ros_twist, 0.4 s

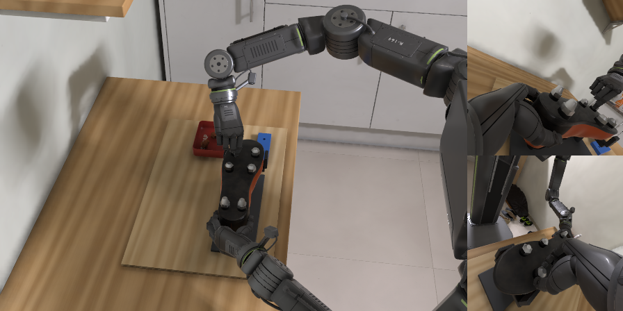R 557 -235 151, 0 0 -100, -37 93 0, 10, tips 13 23 104, 13 55 105, 6 37 62, -8 34 55, -18 32 50. L 532 -57 107, -1 -97 -26, -100 1 0, 59, tips 13 -5 105, 17 -77 106, 3 -77 105, -11 -75 103, -23 -73 92. Base. Camera 408 816 1118, 10 -72 -68, -99 -14 0

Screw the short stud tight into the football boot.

right_twist: {linear: {x: 0.001, y: -0.001, z: -0.002}, angular: {x: 0.00, y: 0.01, z: -1.03}}
right_gripper: {position: 0.000}
right_thumb: {thumb_x: 0.003, thumb_y: 0.027, thumb_z: -0.007}
right_index: {index_x: 0.005, index_y: -0.030, index_z: -0.009}
right_middle: {middle_x: 0.000, middle_y: 0.002, middle_z: -0.005}
right_ring: {ring_x: 0.000, ring_y: 0.000, ring_z: -0.005}
right_little: {little_x: 0.002, little_y: 0.003, little_z: -0.004}
left_twist: {linear: {x: 0.000, y: 0.000, z: 0.000}, angular: {x: 0.00, y: 0.00, z: 0.00}}
left_gripper: {position: 0.044}
left_thumb: {thumb_x: 0.000, thumb_y: 0.000, thumb_z: 0.000}
left_index: {index_x: 0.000, index_y: 0.000, index_z: 0.000}
left_middle: {middle_x: 0.000, middle_y: 0.000, middle_z: 0.000}
left_ring: {ring_x: 0.000, ring_y: 0.000, ring_z: 0.000}
left_little: {little_x: 0.000, little_y: 0.000, little_z: 0.000}
cmd_vel: {linear: {x: 0.000, y: 0.000}, angular: {z: 0.000}}
